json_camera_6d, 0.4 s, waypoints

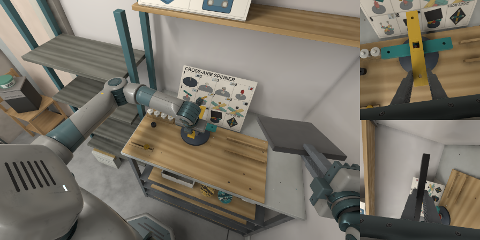R 372 92 512, 16 -47 87, -8 87 48, 16. L 63 59 879, 12 32 94, 94 28 -21, 36. Camera 851, 2 -64 -77
{"right": {"position": [0.372, 0.092, 0.512], "rotation": [0.984, 0.145, -0.105, -0.077, 0.873, 0.482], "gripper": 0.016}, "left": {"position": [0.063, 0.059, 0.879], "rotation": [0.333, -0.903, 0.271, 0.936, 0.282, -0.212], "gripper": 0.036}}

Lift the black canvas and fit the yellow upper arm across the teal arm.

{"right": {"position": [0.372, 0.092, 0.511], "rotation": [0.984, 0.144, -0.106, -0.075, 0.871, 0.486], "gripper": 0.000}, "left": {"position": [0.062, 0.060, 0.880], "rotation": [0.331, -0.906, 0.264, 0.936, 0.280, -0.214], "gripper": 0.025}}
